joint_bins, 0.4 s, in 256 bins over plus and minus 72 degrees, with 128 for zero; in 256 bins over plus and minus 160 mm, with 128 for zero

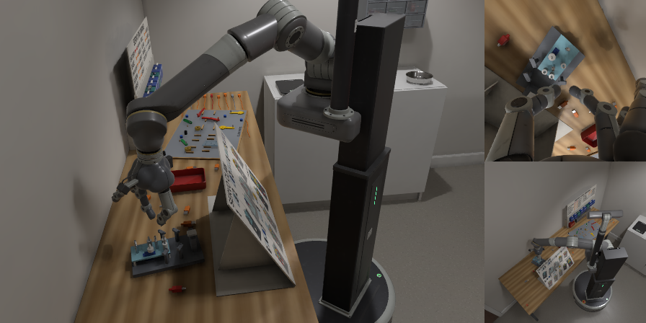R joints -98 58 -34 70 9 69 47, 208 674 975, 9 1 -100, 100 -3 9, 14, tips 0 -20 176, 30 123 158, 0 18 179, -30 121 160. Torso joints 850. Base. Camera -486 1220 1611, 52 -70 -50, -81 -58 -4

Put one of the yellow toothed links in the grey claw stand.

128 113 126 162 136 109 127 25 128 128 128 128 129 127 128 128 128 128 130 127 128 128 128 128
